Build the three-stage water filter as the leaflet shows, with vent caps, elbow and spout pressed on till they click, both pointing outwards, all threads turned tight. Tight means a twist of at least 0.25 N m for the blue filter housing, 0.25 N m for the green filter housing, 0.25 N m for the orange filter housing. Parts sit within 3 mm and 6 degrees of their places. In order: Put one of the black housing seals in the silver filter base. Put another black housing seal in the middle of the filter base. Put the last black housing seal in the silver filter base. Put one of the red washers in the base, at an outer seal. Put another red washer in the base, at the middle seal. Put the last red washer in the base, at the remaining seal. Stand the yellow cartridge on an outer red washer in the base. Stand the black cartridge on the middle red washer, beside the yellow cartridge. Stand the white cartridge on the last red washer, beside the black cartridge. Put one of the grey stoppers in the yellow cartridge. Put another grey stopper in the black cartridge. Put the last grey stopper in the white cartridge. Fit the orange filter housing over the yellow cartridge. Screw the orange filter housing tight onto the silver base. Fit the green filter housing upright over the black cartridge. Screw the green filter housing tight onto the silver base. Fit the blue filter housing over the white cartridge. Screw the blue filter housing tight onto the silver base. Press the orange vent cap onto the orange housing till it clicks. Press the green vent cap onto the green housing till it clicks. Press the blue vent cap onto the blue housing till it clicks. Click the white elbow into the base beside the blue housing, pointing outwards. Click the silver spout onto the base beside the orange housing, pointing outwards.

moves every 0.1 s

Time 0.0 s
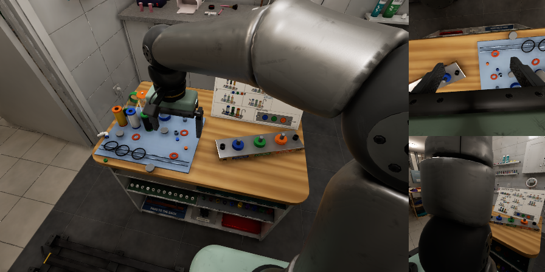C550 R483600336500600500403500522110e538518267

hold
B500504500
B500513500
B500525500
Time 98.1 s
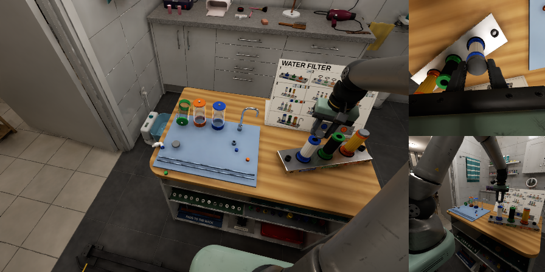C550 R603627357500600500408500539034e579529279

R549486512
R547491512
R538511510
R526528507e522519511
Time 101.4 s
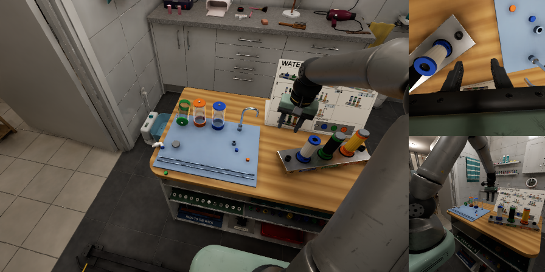C550 R575633368500600500408500539045e573531288

R446511505
R446511505
R447511506
R447511505
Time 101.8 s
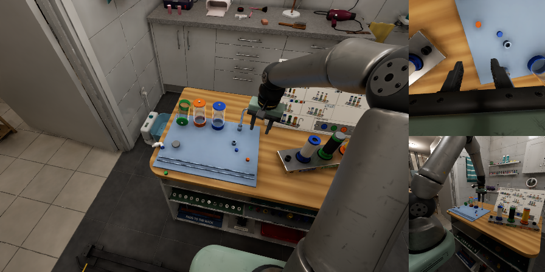C550 R551638371500600500408500539045e565532294

R446511505e485507516
R446511505
R447511506
R447511506
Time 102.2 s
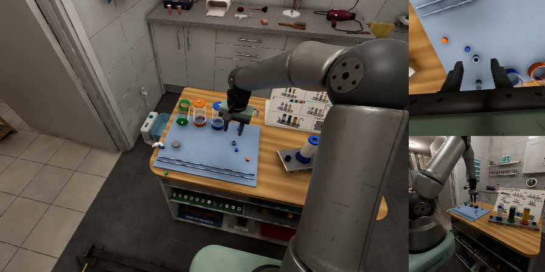C550 R526643373500600500408500539045e557535302

R446511505
R446511505
R447511505
R447511505
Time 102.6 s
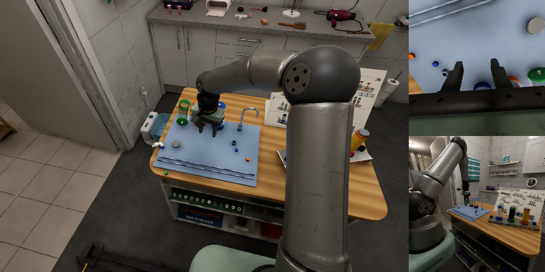C550 R502648375500600500408500539045e545541309

R447511505e474518517
R447511506
R448513505
R452519504
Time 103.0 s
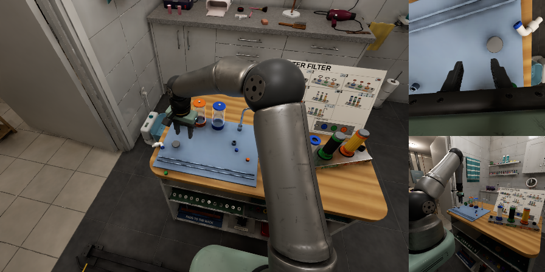C550 R479654378500600500408500539045e532550317

R462524504
R479517503
hold
hold
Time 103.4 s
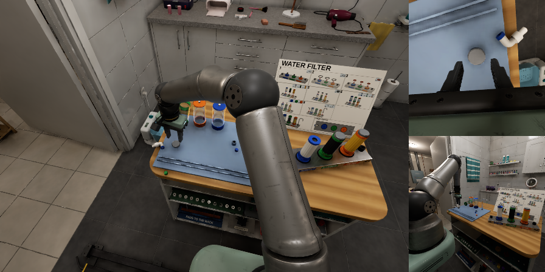C550 R471660379500600500408500539045e524557320

R500500500
R500502500500500500507
R501512500
R501522500
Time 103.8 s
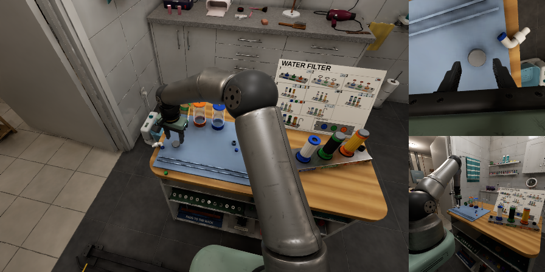C550 R471663379500600500408500539052e524558321

R500522500
R500516499
R500509499
R500503500
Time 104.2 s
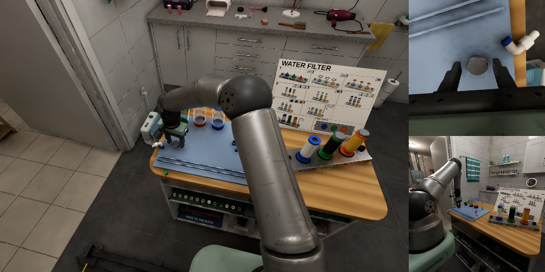C550 R471670378500600500408500539052e522561323

hold
hold
R500500500500500500478
hold
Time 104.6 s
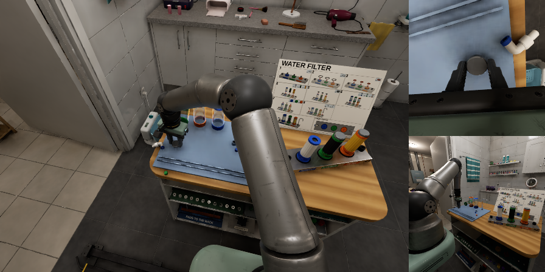C550 R471669379500600500408500539035e522561323

hold
hold
R502497500500500500495
R509481498
R520465497e521476488
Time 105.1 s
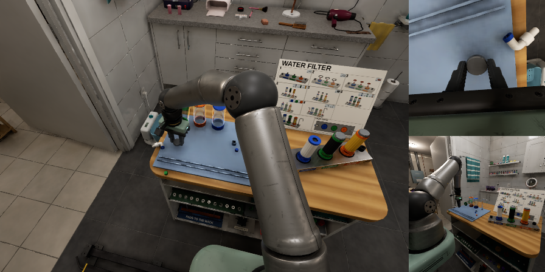C550 R474664378500600500408500539035e524558321

R535468495
R548481494
R552486493
R552486492
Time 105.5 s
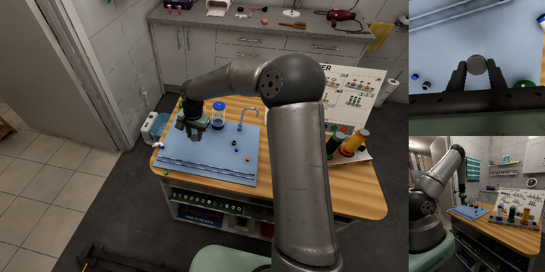C550 R495654375500600500408500539035e537547315

R552486492
R553486493
R552486493e530485482
R552486493
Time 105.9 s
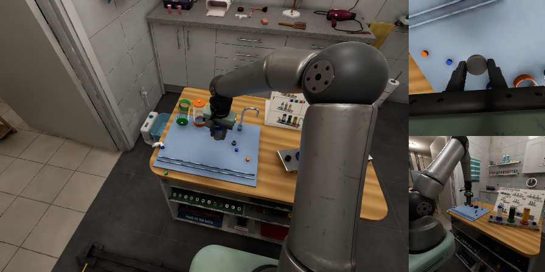C550 R518648372500600500408500539035e550538306

R553486493
R552486492
R552487492
R552487493
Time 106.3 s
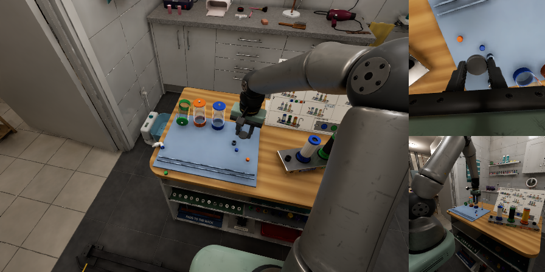C550 R542642368500600500408500539035e560533297

R552486493500500500500
R553486492
R553486492
R552486493e518497485
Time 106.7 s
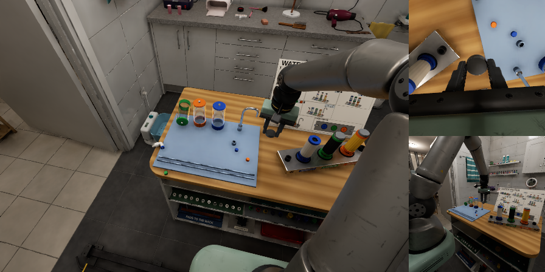C550 R566636365500600501408500539035e567529288

R552486493
R553487493
R552487493
R552488493
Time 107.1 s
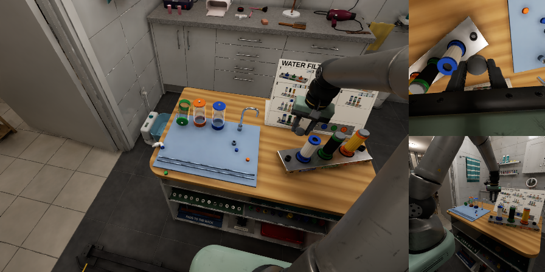C550 R589629362500600500408500539035e575529283

R547498493
R540507494
R523506497
R507502499
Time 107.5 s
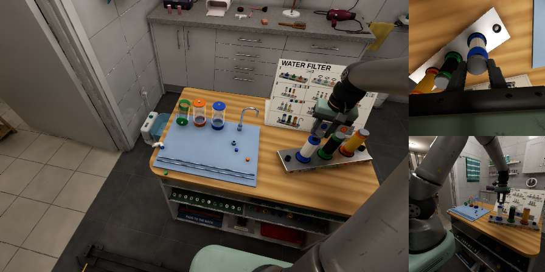C550 R603631360500600500408500539035e581531282

hold
hold
R499508500
R498515500
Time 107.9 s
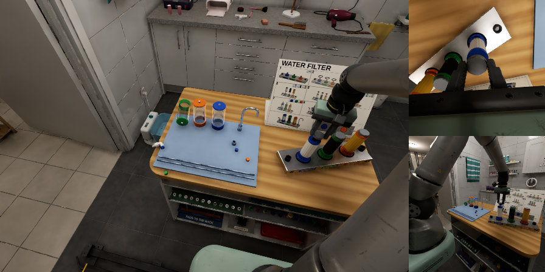C550 R603633360500600500408500539035e581531282

R499515501
R500511500
R500507500
hold
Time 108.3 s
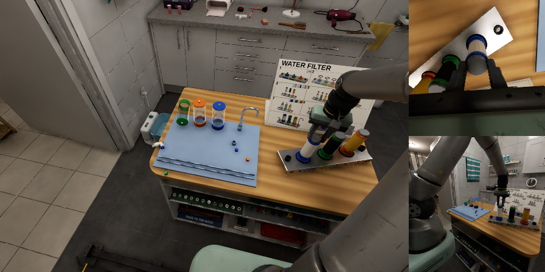C550 R602638360500600500408500539035e582533284

hold
hold
R500500500500500500511
hold
hold
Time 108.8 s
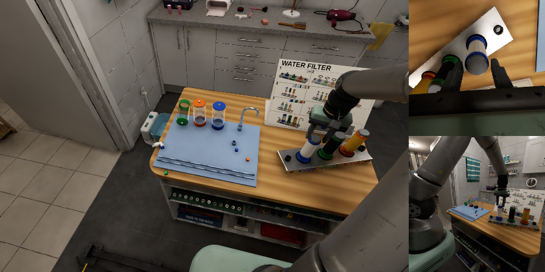C550 R602638360500600500408500539046e582533284

hold
R496490502500497500500e501498496
R489474506500491500500
R477472512500488500500
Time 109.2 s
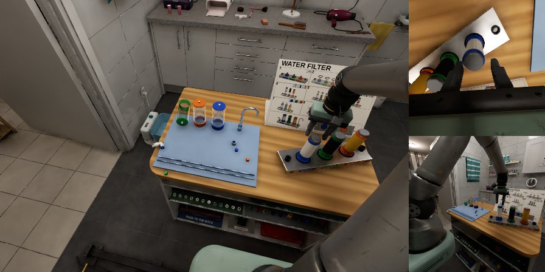C550 R600632361500600500406500533046e581532283

R462487519500486500500
R455498523500486500500
R453501524500486500500
R453501524500486500500
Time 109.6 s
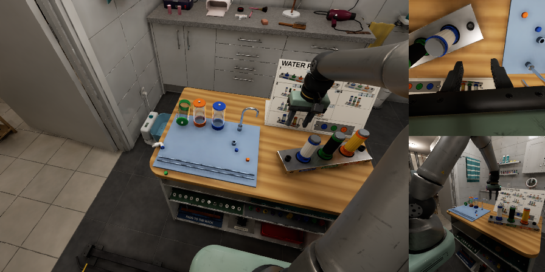C550 R582629370500600500401500512046e576532288

R454502524500486500500
R453501524500486500500
R453501524500486500500e492512522
R454501524500486500500
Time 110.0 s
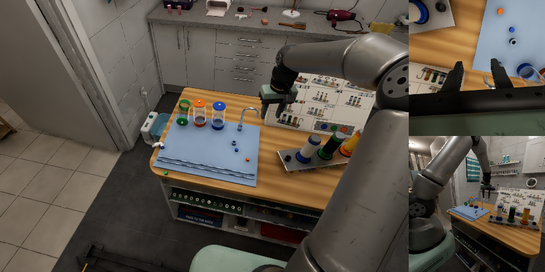C550 R561629381500600500401500490046e572537298

R454501523500486500500
R453501524501485500500
R453501524501485500500
R454501524500486500500
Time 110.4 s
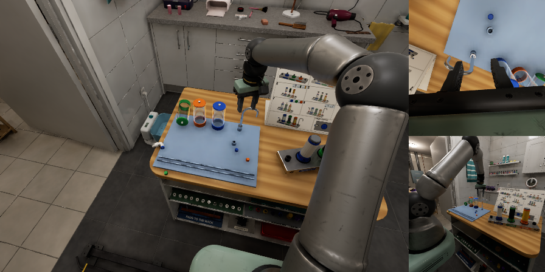C550 R540630392500600500405500468046e565544309

R453501523500486500500
R454501523500486501500
R454501524500486500500
R453502524500486500500e471530525
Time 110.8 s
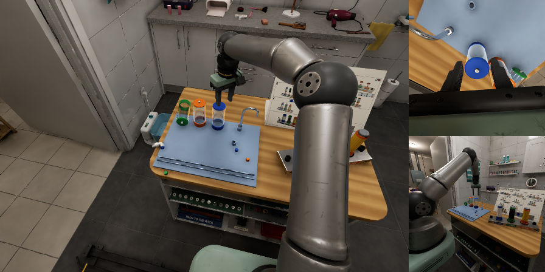C550 R519630402500600500415500448046e553554321

R453502523501486500500e468533524
R457506522501486500500
R462515519500485500500
R474517513500488500500
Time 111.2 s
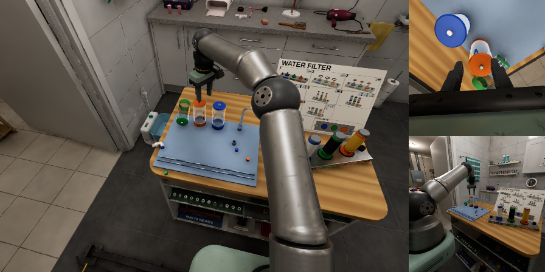C550 R500633412500600500429500430046e538570330

R490509506
R499501502501499500500
hold
hold
